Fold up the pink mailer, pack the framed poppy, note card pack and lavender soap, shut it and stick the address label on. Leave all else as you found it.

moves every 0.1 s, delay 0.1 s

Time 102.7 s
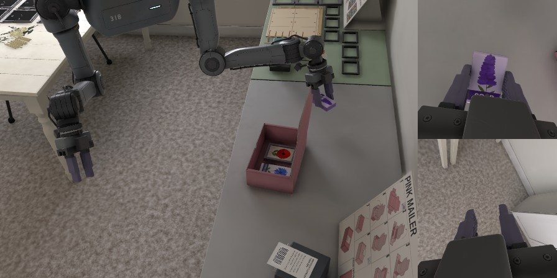C543 R384729458513582445447458426036e367724570 L581762565520594472418500442049e481721588

L479494501501491499500
L464492504502486498500
L453489505502481498500
L449487500502479498500
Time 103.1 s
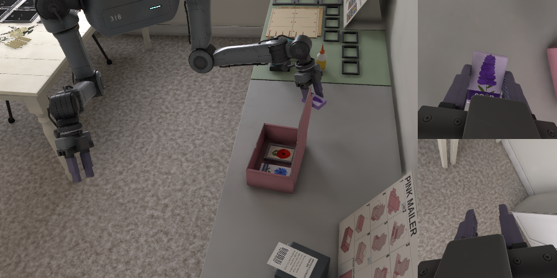C543 R384729458513582445447458426036e367724570 L569759565526594478429503429049e471723597

L450487493501480499500
L456491479500485500500
L464495462499489501500
R501499498499500500500 L472498450499492501500
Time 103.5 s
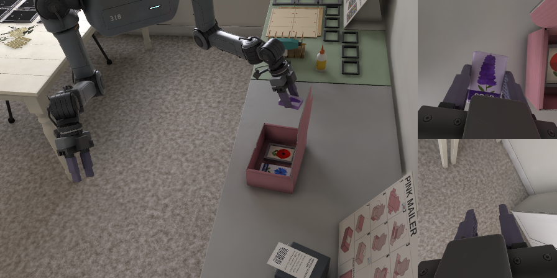C543 R384729459513582445447459426036e367724570 L548755558532594488451506413049e475721635

L477500442499495501500
L479500439498496501500
L480499438498496501500
L481499437498496501500
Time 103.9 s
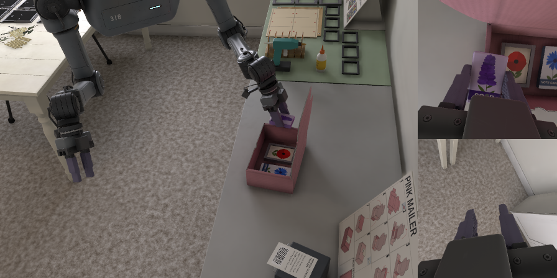C543 R384729458513582444447458426036e366724570 L538755533532594489459503409049e499719628

R500500500 L481500438498495501500
L482503442498496501500
L485508449498497500500
L490520463499497500500
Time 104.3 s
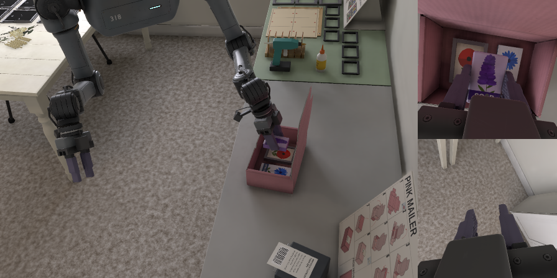C543 R384729458513582444447458426036e366724570 L530757506532594489465501406049e506719604

L496531477
L501534489499500500500
L503531497
L503522500
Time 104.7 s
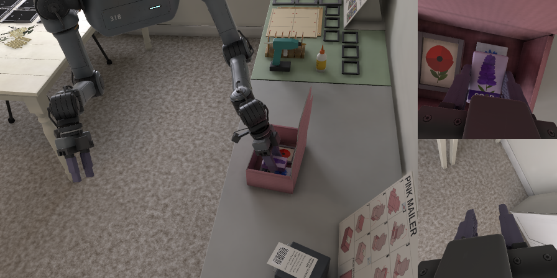C543 R384729458513582444447458426036e366724570 L528770498532594489467500406049e503718593

L502512500
L501505500
hold
hold
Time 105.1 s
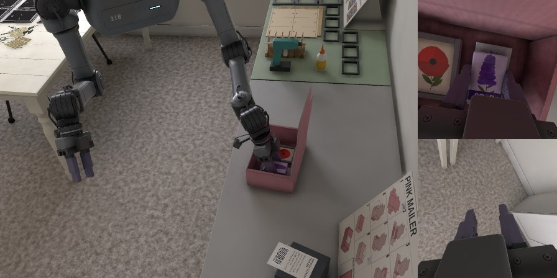C543 R384729458513582444447458426036e367724570 L529775498532594489467500406049e501719593

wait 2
L501499499500500500511
hold
L500500500
hold
